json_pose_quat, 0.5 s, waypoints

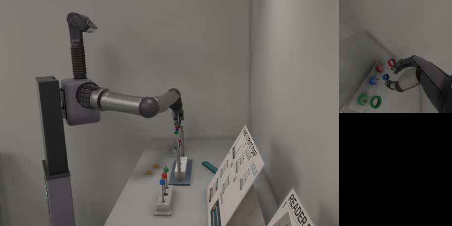R 523 -74 148, -1 0 -100, 64 77 0, 28, tips 12 19 104, 20 60 105, 5 60 105, -9 34 55. Base. Camera -221 -1709 604, 39 90 -21, 91 -40 -4
{"arm": {"position": [0.523, -0.074, 0.148], "rotation": [0.003, -0.338, -0.941, 0.000], "gripper": 0.028, "thumb": [0.012, 0.019, 0.104], "index": [0.020, 0.060, 0.105], "middle": [0.005, 0.060, 0.105], "ring": [-0.009, 0.034, 0.055]}, "base": [0.000, 0.000, 0.000]}

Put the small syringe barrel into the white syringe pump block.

{"arm": {"position": [0.522, -0.073, 0.135], "gripper": 0.029, "index": [0.020, 0.060, 0.106], "ring": [-0.009, 0.033, 0.055]}}
